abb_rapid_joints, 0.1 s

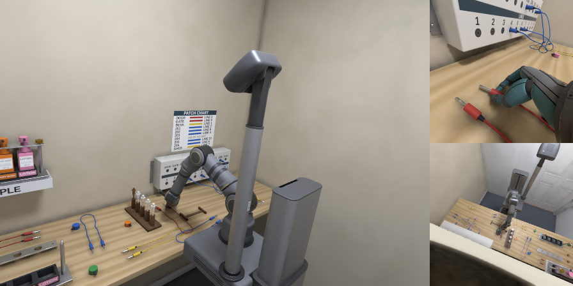R joints -8 52 1 103 71 -38 19, 583 -15 18, 57 13 -81, 22 -97 0, 2, tips 13 29 104, 14 50 105, 6 37 54. Torso joints 577. Base. Camera -471 729 777, 68 -69 -26, -68 -72 11
MoveAbsJ [-8.5,52.3,0.7,103.2,70.8,-37.5,19.2], vmax, fine, tool0;
g_MoveTo 1.9;
Set_thumb [13.4,29.0,104.1];
Set_index [14.5,49.9,105.1];
Set_middle [5.5,37.1,54.1];
Set_torso [577.4];
Set_base [0.0,0.0,0.0];

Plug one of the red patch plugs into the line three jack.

MoveAbsJ [-8.3,43.1,1.2,107.2,78.8,-37.0,10.4], vmax, fine, tool0;
g_MoveTo 0.0;
Set_thumb [14.4,37.0,102.1];
Set_index [14.5,41.9,102.1];
Set_middle [5.5,38.1,52.1];
Set_base [-0.1,0.1,0.0];
